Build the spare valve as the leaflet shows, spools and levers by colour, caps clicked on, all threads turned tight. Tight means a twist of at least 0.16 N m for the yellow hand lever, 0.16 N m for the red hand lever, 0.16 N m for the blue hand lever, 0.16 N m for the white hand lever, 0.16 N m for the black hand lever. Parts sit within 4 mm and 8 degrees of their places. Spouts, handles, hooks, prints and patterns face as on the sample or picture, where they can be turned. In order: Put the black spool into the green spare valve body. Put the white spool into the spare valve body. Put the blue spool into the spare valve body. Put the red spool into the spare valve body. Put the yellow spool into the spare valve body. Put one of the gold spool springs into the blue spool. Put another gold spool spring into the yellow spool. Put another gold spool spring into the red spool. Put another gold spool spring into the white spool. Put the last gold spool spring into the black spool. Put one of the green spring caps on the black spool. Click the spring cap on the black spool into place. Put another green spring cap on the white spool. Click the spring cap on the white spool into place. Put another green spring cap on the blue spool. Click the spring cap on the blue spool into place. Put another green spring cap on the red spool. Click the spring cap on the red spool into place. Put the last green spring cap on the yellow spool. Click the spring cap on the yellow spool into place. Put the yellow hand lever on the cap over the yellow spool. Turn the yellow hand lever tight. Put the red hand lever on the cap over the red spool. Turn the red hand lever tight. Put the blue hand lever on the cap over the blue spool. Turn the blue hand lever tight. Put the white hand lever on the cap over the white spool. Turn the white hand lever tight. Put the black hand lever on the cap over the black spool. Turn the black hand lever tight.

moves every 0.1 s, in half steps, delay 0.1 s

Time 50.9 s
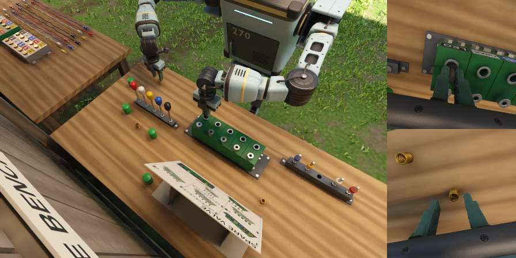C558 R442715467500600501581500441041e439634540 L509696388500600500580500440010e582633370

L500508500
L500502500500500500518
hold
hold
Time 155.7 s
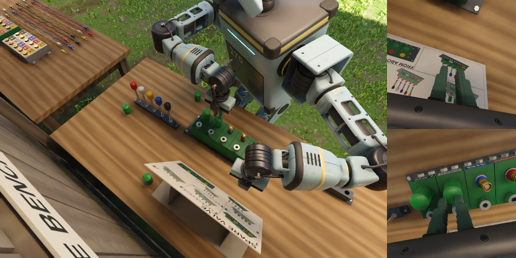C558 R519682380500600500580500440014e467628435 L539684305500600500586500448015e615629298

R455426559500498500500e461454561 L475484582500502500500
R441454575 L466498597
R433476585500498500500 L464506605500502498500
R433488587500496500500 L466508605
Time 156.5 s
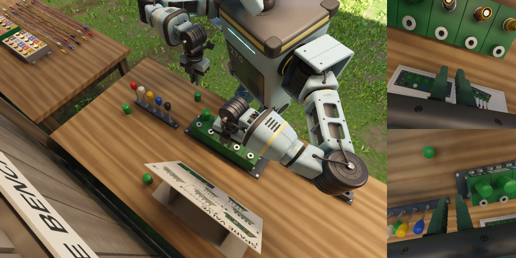C558 R494666413499600499582500443014e450620472 L526683346500600500584500446015e586630295

R431490589 L466508605e379506530
R431492589500498500500 L466508605500502500500e379510540
R433490587500496500500 L466508605e383510550
R433490587 L468508605502502500500e389508560
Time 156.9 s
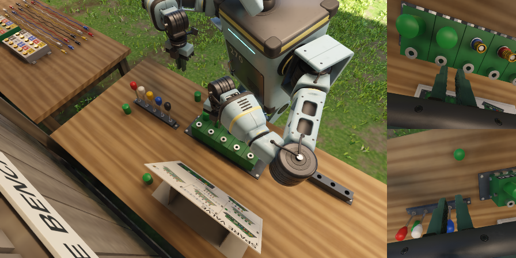C558 R479664432500600499583500444014e449621499 L518684369500600499583500444015e560632302

R433490589 L468508605502502500540
R433490587500498500500e540502605 L466508603500502500540
R433490587e546500597 L466508605500502500533
R433490587500498500500e549504587 L468508605
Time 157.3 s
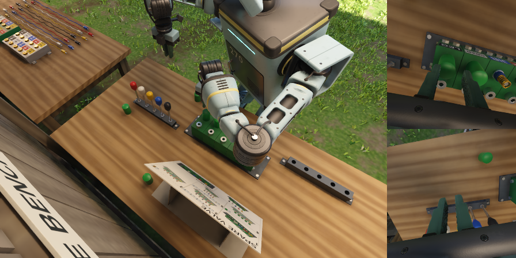C558 R463661454500600499584500446014e458623529 L509686394501600500582499443052e531634322

R431490589502498500500e549506577 L468508605502502500500
R431490589502498502500e549504567 L468508603502504502500
R433498585500498502500 L468510603
R443524575500498502500 L468524599500502500500
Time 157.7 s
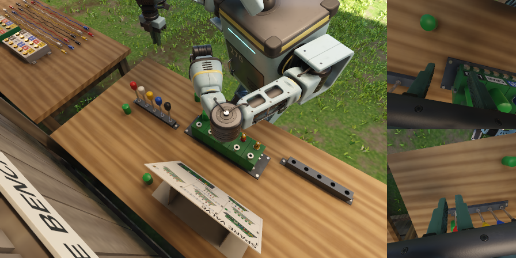C558 R449659471500600500585500447014e466624542 L503688415500600500581500442056e520634337

R453550563 L470542592500502500500
R471554538502498500500 L477566572
R490542512 L485580546
R498522500 L492570522
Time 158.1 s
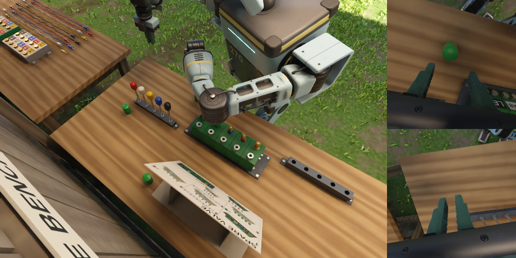C558 R441670482501600500586499448014e474627550 L497701434501600500581499441056e512643359

L498548506
L500524500
hold
hold
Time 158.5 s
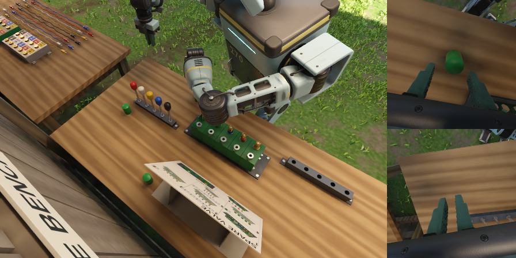C558 R441670482500600500585500448014e474627550 L497708434500600500581500441056e513646360

L500500500
L500502500
L504514498
L508528498500502500500e502508498
L508548498e504518500
L504558498e506528502
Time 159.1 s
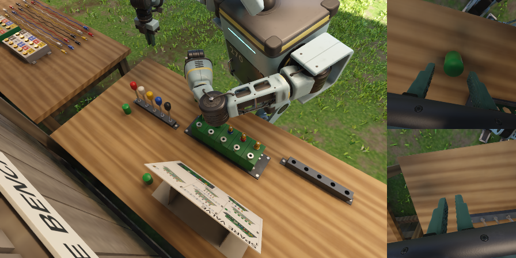C558 R441670482500600500585500448014e474627550 L498711434500600500580500441056e513647360

L502554500
L500538500
L500518500
R500502500 L500506500
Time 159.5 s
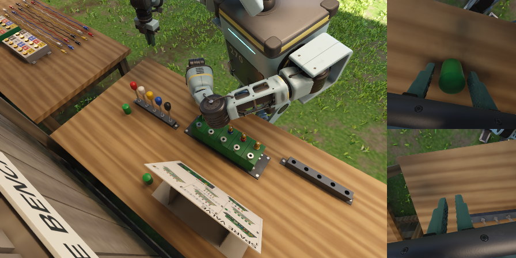C558 R441670482500600500585500448014e474627550 L498722434500600500580500440056e514653361

hold
L500500500500500502460
L500500500500500500460
L500500500500500500460
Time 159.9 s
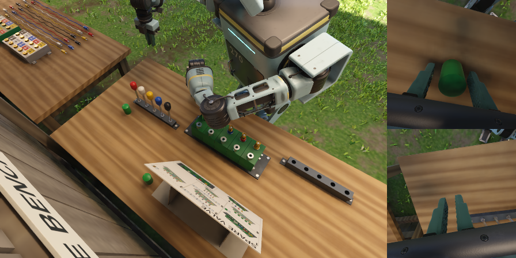C558 R441670482500600500585500448014e474627550 L498723434500600500580500440052e515653361

L500500500500500500463
L500496500
L502482498
L504464492
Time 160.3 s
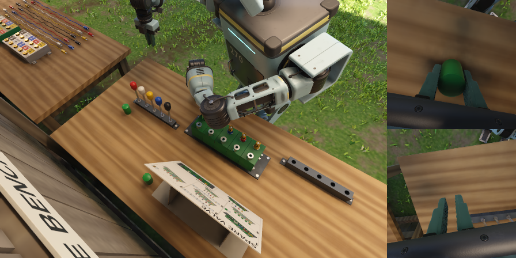C558 R441670482500600500585500448014e474627550 L498722434500600500580500440035e515653361

L510444472500510500500
L521426450500520500500e503450444
L527416438500526500500e507442432
L527416434500528498500e515444432
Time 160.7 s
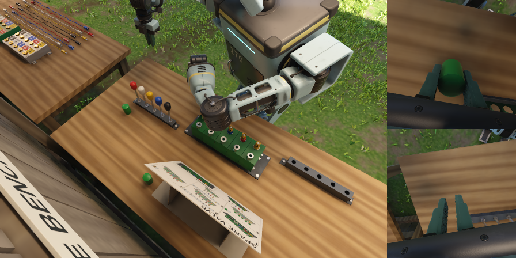C558 R441670482500600500585500448014e474627550 L500711428499600500576501435035e515646354

L527416434500528498500e521446432
L527414434500526498500e525444434
L529418434498526498500
L525422438498524500500
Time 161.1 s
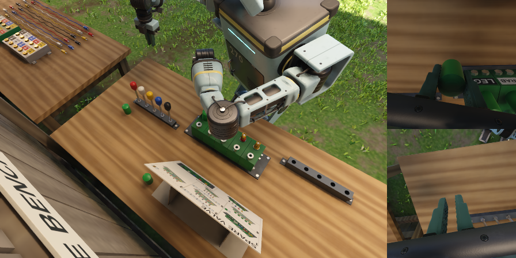C558 R441671482500600500585500448014e474627550 L507690412500600501559501419035e521632335

L519440454500520500500
L512462472500512498500
L506480486498506498500
hold
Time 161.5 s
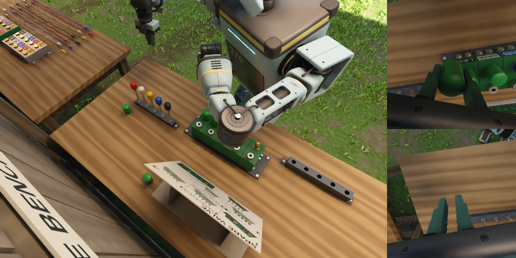C558 R441670482500600500585500448014e474627550 L511679404500600501549501413035e525627329

L500500500
hold
B500500501
B501502508
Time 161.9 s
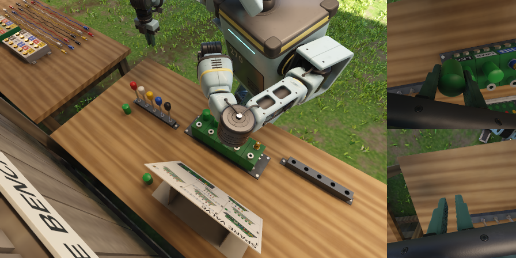C558 R441670482500600500585500448014e474627550 L511678403500600500548500412035e525626329

B502505522
B504508539
B505510552
B506512562
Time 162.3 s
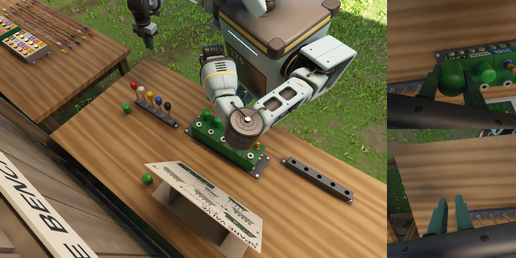C558 R439670472500600500589500454014e467627542 L514678398500600500553500415035e532626324

B506514568
B506515570
B506514568
B506512562
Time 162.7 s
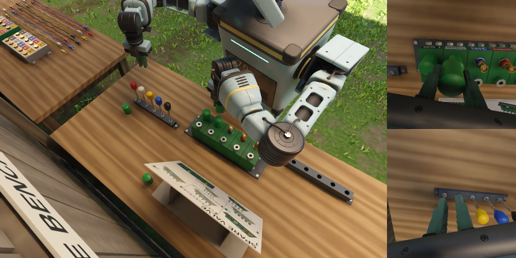C558 R435670434500600500597500475014e446627505 L525678379500600500571500429035e563626310

B505510551
B503508538
B502505523
hold
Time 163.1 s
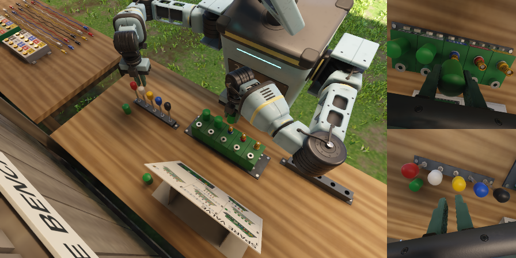C558 R438671411500600501599500488014e440627488 L534678369500600500580500440035e577626307

hold
hold
hold
hold
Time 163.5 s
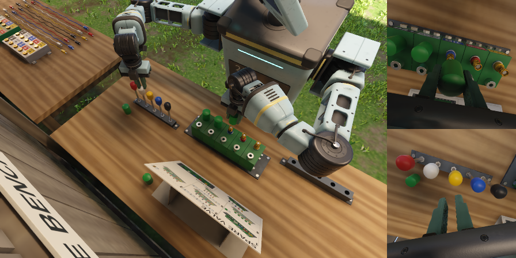C558 R438671409500600500599500489014e439627485 L535678369500600500581500441035e579626306

R492500500500488500500 L500514500
R482500504500472500500 L500528502
R468500509500450500500 L500534504500502500500
R456500511498432500500 L500530502
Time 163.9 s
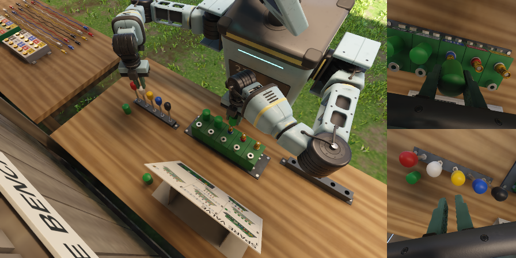C558 R435670410500600501600500504014e439627486 L535682369500600500581500441035e579629306

R450500511498422500500 L500520500
R450500511498418502500
R450502511500418502500
R452504511500418502500
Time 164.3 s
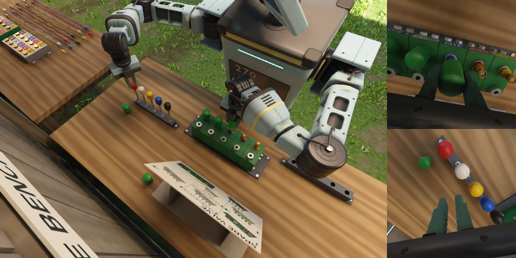C558 R425670412500600500581500559014e440628487 L535686369500600500580500440035e579631306

R456508509500416500500
R460512509498416500500
R464516507498418502500
R466518507498420502540
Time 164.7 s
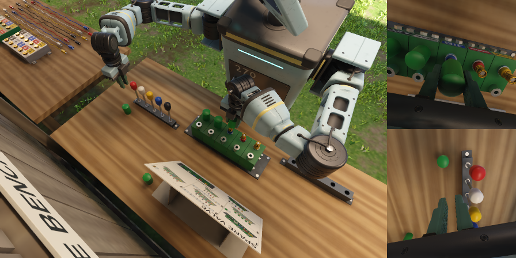C558 R415673414501600500531500595014e440628486 L535686369500600500580500440035e579631306

R464534509500434502540
R460552509500452502538e498502496
R466578507500472500500
R476594506
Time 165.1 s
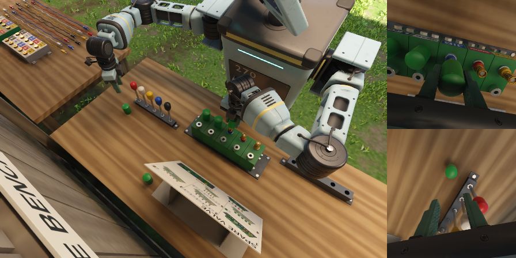C558 R408680416500600500490500599047e439629486 L535686369500600500580500440035e579631306

R488606506
R496596502
R500576502
R502548500
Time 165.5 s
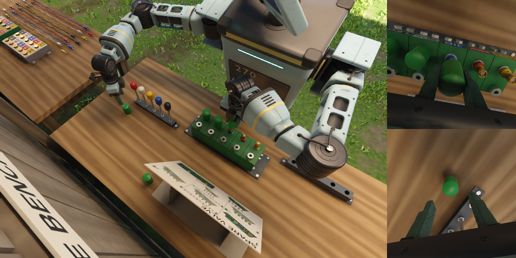C558 R405701417501600500486500599056e439633484 L535686369500600500580500440035e579631306

R500522500
hold
hold
hold
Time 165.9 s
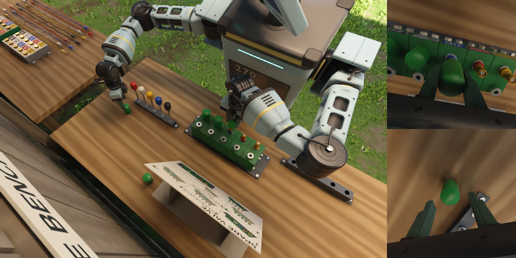C558 R405708417500600500486500599056e439635483 L535686369500600500580500440035e579631307

hold
L498502498502500500500
L496504498
L496512498502500500500
L498520500
L500536500
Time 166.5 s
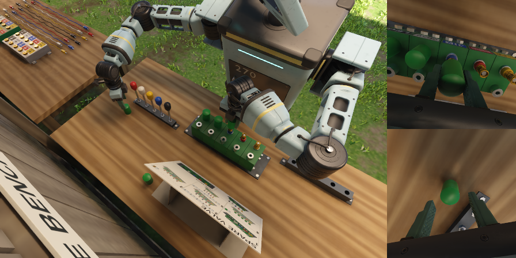C558 R405708417500600500486500599056e439635483 L534688368500600501580501440035e580633306

L500548498
L500544498
L500534500
L500524500
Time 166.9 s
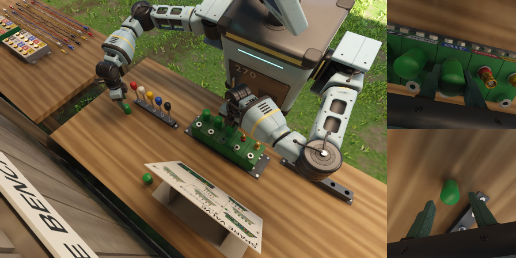C558 R405708417500600500486500599056e439635483 L534696368500600501580501440035e580637307

L500516500
L500508500
hold
hold
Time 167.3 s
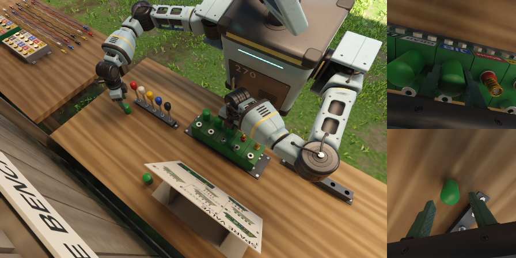C558 R405707417500600500486500599056e439635483 L534700368500600501580501440035e580640307

L500502500500500500512
hold
hold
hold
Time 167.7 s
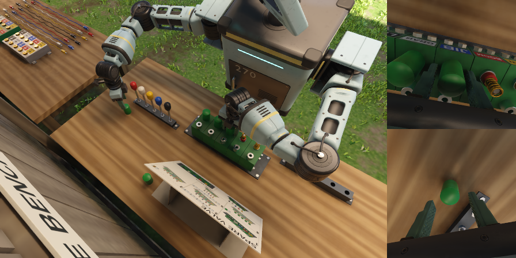C558 R405708417500600500486500599056e439635483 L534700368500600501580501440047e580640307

L500494500
L500482500
L502464500
L502448502498500500500
L502446502
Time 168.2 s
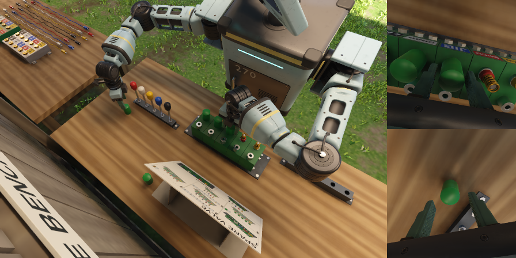C558 R405708417500600500486500599056e439635483 L534696368500600501580501440047e580638307

L500458502e496468500
L500478500
L500490500
L500498500500500500500
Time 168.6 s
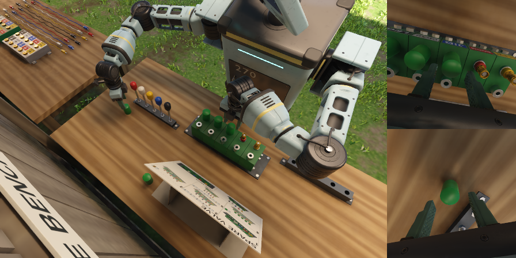C558 R405707417500600500486500599056e439635483 L535687368500600500580500440047e579631306

L500500500
L500502500500500500467
hold
L500500500
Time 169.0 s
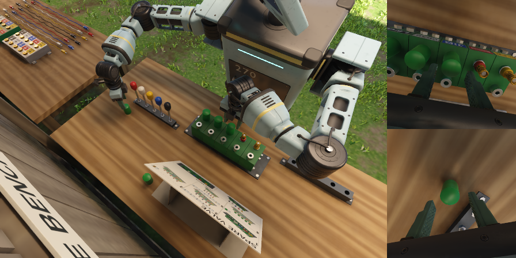C558 R405708417500600500486500599056e439635483 L535687368500600500580500440045e579631306

hold
hold
hold
L500506500
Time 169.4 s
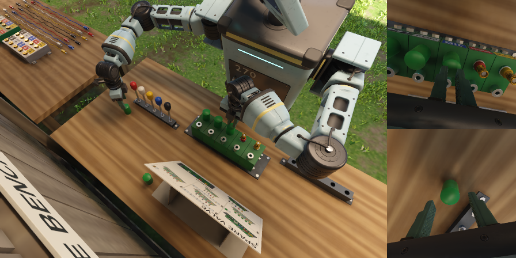C558 R405707417500600500486500599056e439635483 L535687368500600500580500440014e579631306

L500514500
L500522500
L500524500
L500522500
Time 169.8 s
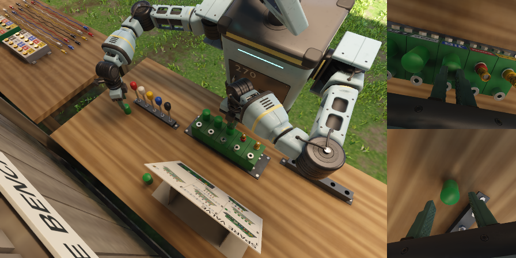C558 R405707417500600500486500599056e439635483 L535690369500600500580500440015e579633307

L500528500
L500532500500500500500
hold
hold
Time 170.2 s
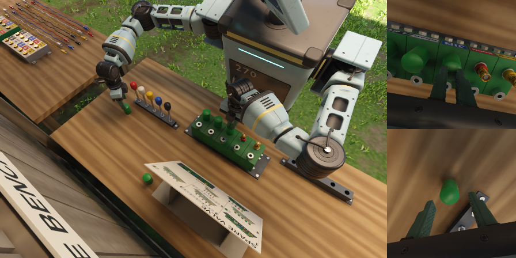C558 R405708417500600500486500599056e439635483 L535690369499600499580500440015e579633307

hold
hold
R498498498 L500514500
R498500498 L500492500
R498510496 L500452500
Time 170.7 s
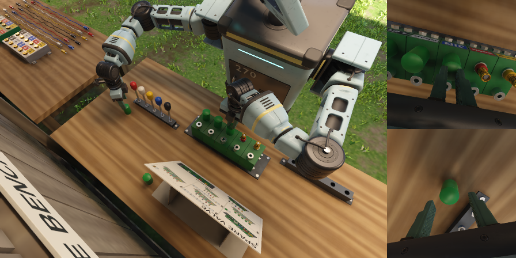C558 R405708417500600500486500599056e439635483 L535690369500600500580500440015e579633307

R500524494 L502408498
R502546496 L512392486
R502558500 L524402470
R500552500 L543430447e570458471
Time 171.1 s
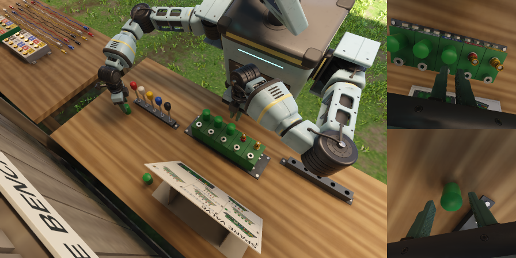C558 R405716416501600500486500599056e438638481 L537668365499600500580501440014e583621305

R500536500500500502460 L561462427
R502518500500500502460 L569494417
R502506500500500500460 L571516415
R500500500500500500460 L569528415
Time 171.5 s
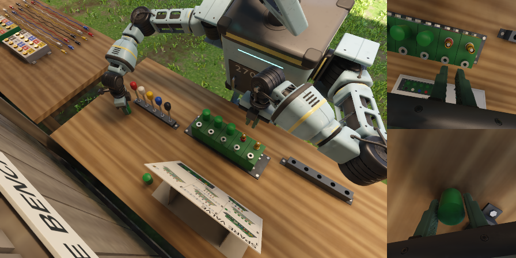C558 R405721416500600500486500599036e438639480 L551665349499600500580501440014e607622297

L569530415
L569530417
R500498500 L569528417
R500484500 L569528415500498500500
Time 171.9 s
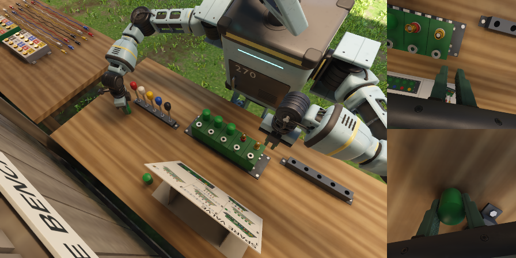C558 R405721416500600500486500599035e438639480 L567672330499600500580500440014e636628298

R502464496e500484506 L569530417
R510440488e500476508 L569530417
R522422476500504498500 L569530415
R539426459500520498500 L569528417
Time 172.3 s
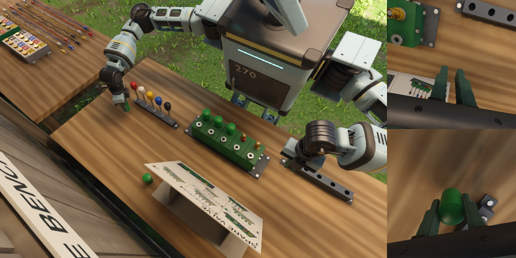C558 R407709413500600500487500599035e438635481 L582678312499600500581501441014e658630307

R553444443502536500500 L569530417
R563464431502542500500 L567530417
R569476423500544498500 L565528421
R573482421500544498500 L549520441
